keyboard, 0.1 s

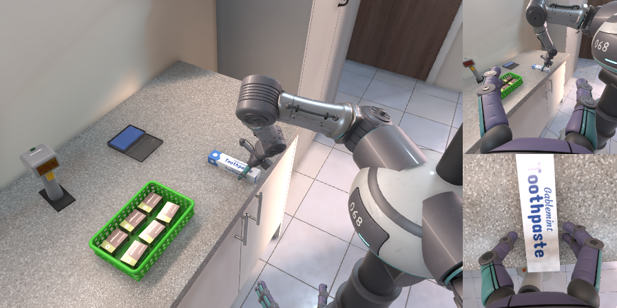R 48 788 721, -36 91 22, 53 1 85, 53, tips 0 -33 96, 8 32 97, -8 32 97. L 94 522 236, -11 7 99, 97 21 10, 83, tips 0 50 96, 8 -49 97, -8 -49 97. Camera 810, 0 71 71, 100 -1 0

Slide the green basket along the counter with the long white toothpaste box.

R> x2 thumb 0 2 0 index 0 -3 0 middle 0 -2 0
